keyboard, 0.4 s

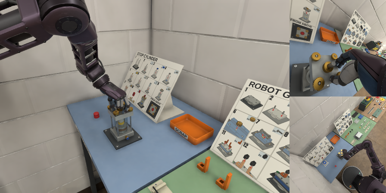R -103 334 574, 0 100 0, 98 0 -21, 28, tips 12 19 104, 20 57 105, 5 61 105, -8 34 55, -18 33 51. Base. Camera 1328, 0 44 90, 100 1 0

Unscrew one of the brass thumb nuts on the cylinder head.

> a3 s30 index 0 3 0
